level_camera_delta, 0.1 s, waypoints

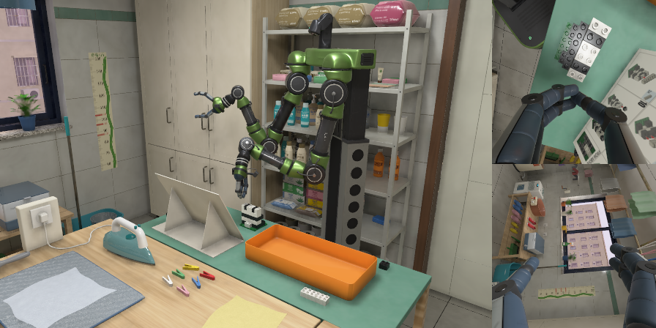R -268 325 2189, -100 0 0, 0 -100 0, 106, tips 0 -63 146, 12 61 147, -12 61 147. L -25 696 1779, 0 100 0, -37 1 -93, 0, tips 0 4 143, 12 -2 142, -12 -3 142. Base. Camera 840, 0 29 96, 100 0 0

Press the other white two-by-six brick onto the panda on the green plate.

R501500500499500499499t500500500i500500500m500500500 L503500493499499500500t500504500i500496501m500497501 B500500500
